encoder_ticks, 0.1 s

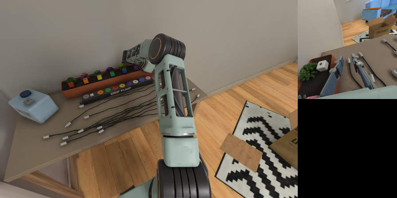R joints 26 58 31 73 -90 79 -58, 646 -326 845, 4 -85 -52, -100 -3 -2, 32. Torso joints 210. Base. Camera -7 100 1348, 63 -30 -71, -43 -90 0
2339,2704,2397,2874,1023,2948,1392,32,210,0,0,2048

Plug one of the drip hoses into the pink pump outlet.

2348,2698,2395,2896,1013,2927,1415,32,210,0,0,2048
